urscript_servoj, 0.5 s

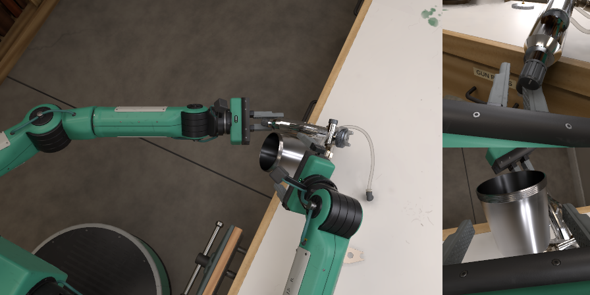R joints -11 104 24 90 -47 70 -93, 569 -514 1033, 46 51 -72, 85 -3 52, 110. L joints 78 -22 -85 43 -144 2 31, 697 -434 901, 44 -89 -6, -89 -43 -14, 16. Torso joints 446. Camera 296 -565 1926, 26 21 -94, 44 -89 -8
servoj([-0.1951, 1.8090, 0.4254, 1.5786, -0.8183, 1.2134, -1.6294]) # right
rq_move(0) # right
servoj([1.3584, -0.3889, -1.4773, 0.7452, -2.5071, 0.0309, 0.5342]) # left
rq_move(217) # left
set_torso([0.446])

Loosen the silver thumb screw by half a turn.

servoj([-0.2722, 1.8417, 0.4252, 1.6010, -0.7999, 1.1228, -1.6458]) # right
rq_move(14) # right
servoj([1.3582, -0.3910, -1.4765, 0.7429, -2.5069, 0.0286, 0.5343]) # left
